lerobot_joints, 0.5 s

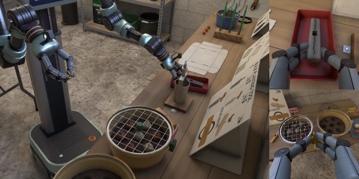R joints 16 4 127 13 -90 85, 585 -212 333, 77 16 -62, 20 -98 0, 7, tips 0 -15 145, 12 9 146, -12 10 146. L joints 3 17 85 -11 -53 132, 572 436 40, 58 39 -71, 55 -83 0, 21, tips 0 19 145, 12 -19 146, -12 -19 147. Torso joints 797. Base. Camera 1250 -527 804, -59 55 -59, 66 75 4
{"right_j1.pos": 15.5, "right_j2.pos": 4.4, "right_j3.pos": 126.8, "right_j4.pos": 12.7, "right_j5.pos": -90.3, "right_j6.pos": 85.5, "right_grip.pos": 6, "right_thumb_x.pos": 0.0, "right_thumb_y.pos": -14.6, "right_thumb_z.pos": 145.2, "right_index_x.pos": 11.5, "right_index_y.pos": 9.3, "right_index_z.pos": 146.1, "right_middle_x.pos": -11.5, "right_middle_y.pos": 9.9, "right_middle_z.pos": 146.5, "left_j1.pos": 3.4, "left_j2.pos": 16.7, "left_j3.pos": 85.5, "left_j4.pos": -11.5, "left_j5.pos": -52.7, "left_j6.pos": 132.1, "left_grip.pos": 17, "left_thumb_x.pos": 0.0, "left_thumb_y.pos": 19.2, "left_thumb_z.pos": 145.4, "left_index_x.pos": 11.5, "left_index_y.pos": -19.0, "left_index_z.pos": 146.3, "left_middle_x.pos": -11.5, "left_middle_y.pos": -19.4, "left_middle_z.pos": 146.8, "t1.pos": 797.3, "forward.pos": 0.0, "left.pos": 0.0, "turn_left.pos": 0.0}

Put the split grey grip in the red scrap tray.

{"right_j1.pos": 15.6, "right_j2.pos": 4.4, "right_j3.pos": 126.7, "right_j4.pos": 12.7, "right_j5.pos": -90.2, "right_j6.pos": 85.5, "right_grip.pos": 0, "right_thumb_x.pos": 0.0, "right_thumb_y.pos": -3.2, "right_thumb_z.pos": 140.3, "right_index_x.pos": 11.5, "right_index_y.pos": 0.5, "right_index_z.pos": 142.3, "right_middle_x.pos": -11.5, "right_middle_y.pos": 0.7, "right_middle_z.pos": 142.5, "left_j1.pos": 3.7, "left_j2.pos": 16.4, "left_j3.pos": 83.1, "left_j4.pos": -11.1, "left_j5.pos": -50.7, "left_j6.pos": 131.8, "left_grip.pos": 5, "left_thumb_x.pos": 0.0, "left_thumb_y.pos": 9.0, "left_thumb_z.pos": 142.3, "left_index_x.pos": 11.5, "left_index_y.pos": -11.9, "left_index_z.pos": 145.1, "left_middle_x.pos": -11.5, "left_middle_y.pos": -12.1, "left_middle_z.pos": 144.6, "t1.pos": 797.3, "forward.pos": -0.1, "left.pos": -0.1, "turn_left.pos": 0.0}
